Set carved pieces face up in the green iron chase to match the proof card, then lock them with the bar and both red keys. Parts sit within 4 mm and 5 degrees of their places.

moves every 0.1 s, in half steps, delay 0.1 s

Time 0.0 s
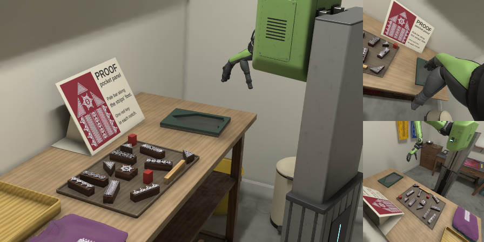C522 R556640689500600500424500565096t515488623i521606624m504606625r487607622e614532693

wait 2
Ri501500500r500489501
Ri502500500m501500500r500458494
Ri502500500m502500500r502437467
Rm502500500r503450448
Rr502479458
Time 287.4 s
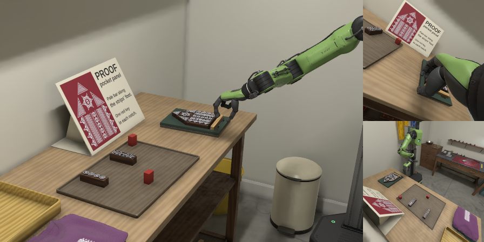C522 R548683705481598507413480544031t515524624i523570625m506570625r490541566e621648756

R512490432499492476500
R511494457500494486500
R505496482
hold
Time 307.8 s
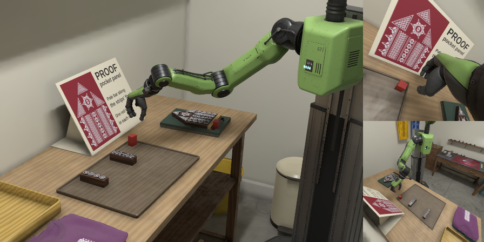C522 R461682698499600507421495560030t515525624i523570625m506569625r490540566e544653722

R506496506
R504498505
hold
hold
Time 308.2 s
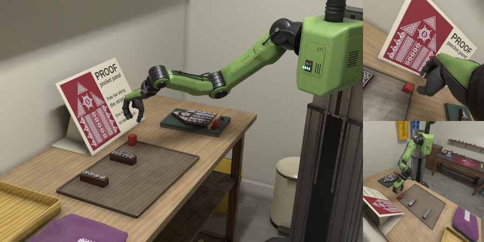C522 R460681694498600507419494559030t515525624i523570625m506569625r490540566e541653717

hold
hold
hold
R498508499 B500500500
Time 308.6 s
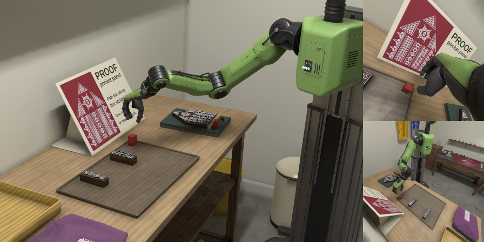C522 R460681694498600507420494559030t515525624i523570625m506569625r490540566e541653717

R498520496498500499500
R496534495496500500500
R496542495496500500500
R496544495496500500500
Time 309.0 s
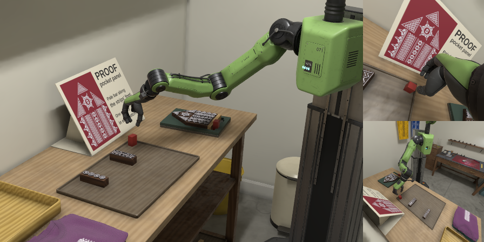C522 R459687694499600505420496559030t515525624i523570625m506569625r490540566e541654717

R497540498496500500500
R498536499
R500528500497500501500
R503516499
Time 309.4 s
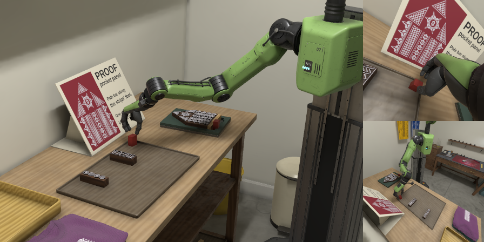C522 R459695693499600503419498559030t515525624i523570625m506569625r490540566e543656715

hold
R500498500500500500500
hold
R500500500
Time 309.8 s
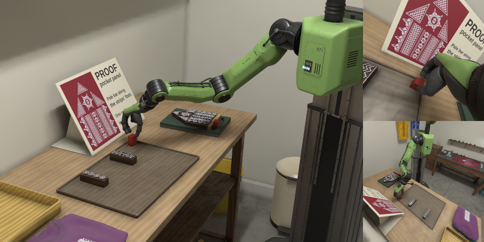C522 R459696693499600502420498559030t515525624i523570625m506569625r490540566e544657715

R500504500
R500508500
R500514500
R500516500498500499500
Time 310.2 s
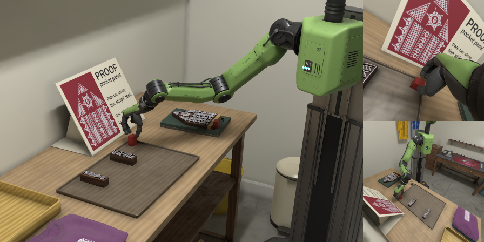C522 R459697693499600502419498559030t515525624i523570625m506569625r490540566e544657715

R500514500
R500510500t500503500i500498500m500497500
R501506498t500504500i500497500m500496500
hold
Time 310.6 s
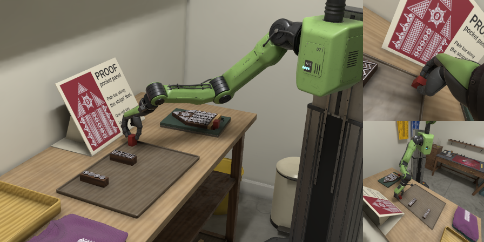C522 R459700693500600501419499559027t515526624i523569625m506568625r490540566e544657715

R500500500t500503500i500497500m500496500
Rt500503500i501497500m500496500
Rt500503500i501497500m500496500
Rt500498500i500497500m500501500
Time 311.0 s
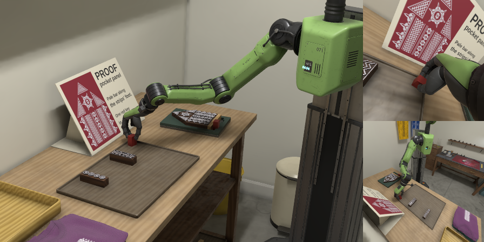C522 R459700693500600501419499559020t515529624i524565625m506564625r490540566e544657715

Ri500496500
Rt500505499i499499500m500498499
Rt501516496i499496498m500492497r500500498
Rt502524493i498491497m500488496r500500497
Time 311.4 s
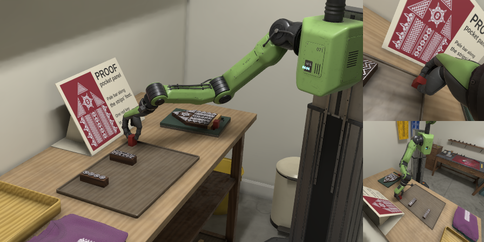C522 R459700693500600501419499559019t515529624i524563625m506563625r490540566e544657715

Rt502524491i498488496m500488495
Rt502523492m499488495r500500497
Rm499487495r500500497
R501498498
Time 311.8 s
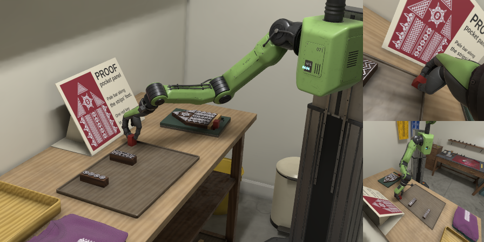C522 R459700693500600501419499559016t515531624i523563625m506563625r490540562e544657715

R501492498r500501497
R500482500502498501500
R500468500503498502500
R500456500503500502500i499489496r500501498
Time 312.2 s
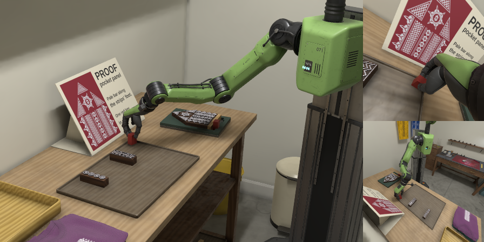C522 R459698693499600502419498559016t515531624i523563625m506562625r490541559e544657715

R498434499503502502500
R495420492503500502500
R491438459499488502500r500501499
R485470422494472501500
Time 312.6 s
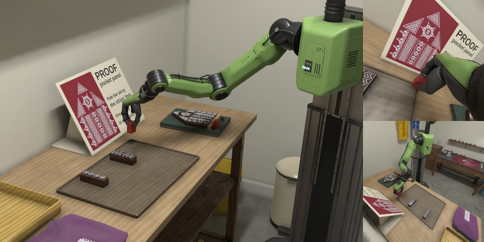C522 R458684692497600504419495558016t515531624i523562625m506562625r490542557e541654716

R483490395492462502500
R482494387492458502500
R484494393493462503500
R489494408495466504500
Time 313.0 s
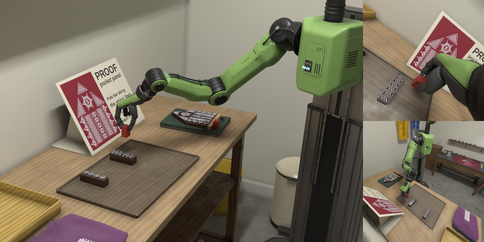C522 R454681671496600498406497535016t515531624i523562625m506562625r490543556e539655705

R493496429495474504500
R495496447496482502500
R498498470499490502500
hold
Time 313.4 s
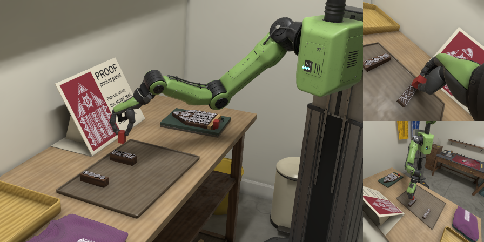C522 R453680657495600495402496518016t515531624i523562625m506562625r490543556e539656695

Rt501523491
hold
hold
B496500499
B488500498
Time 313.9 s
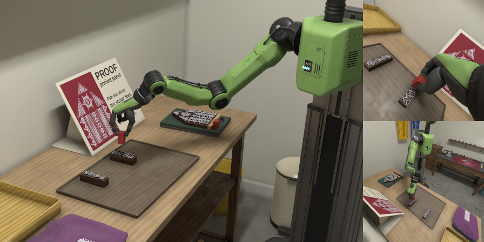C522 R453680657495600495402496518016t515531624i523562625m506562625r490543556e539656695

B478500496
B469500493
B460500491
B453501489
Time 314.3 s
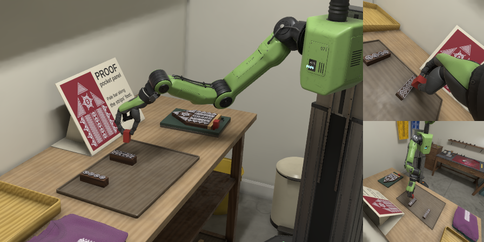C522 R459681663495600495402496518016t515531624i523562625m506562625r490543556e545656700

B446501488
B440501488
B436501490
Ri499490497m499487494 B432501488
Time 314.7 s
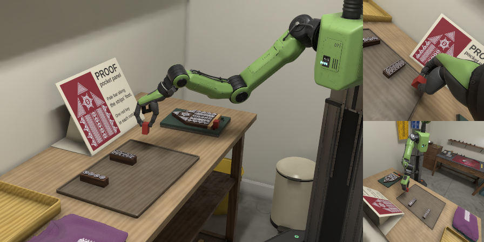C522 R476681683495600495402496521016t515531624i523562625m506562625r490543556e563656717

B429501487
B427501487
B427501487
B428501487
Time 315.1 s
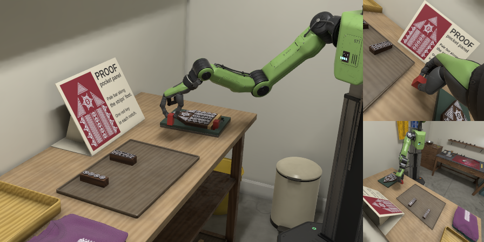C522 R499680707494600495403496525016t515531624i524563625m506562625r490543556e588656738

B430501487
B434501488
B438501489
B443501490
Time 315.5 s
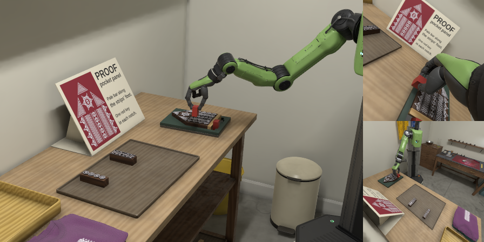C522 R524680730494600495404496529016t515531624i524563625m506562625r490543556e614656758

B449500491
B457500493
B465500494
B474500494
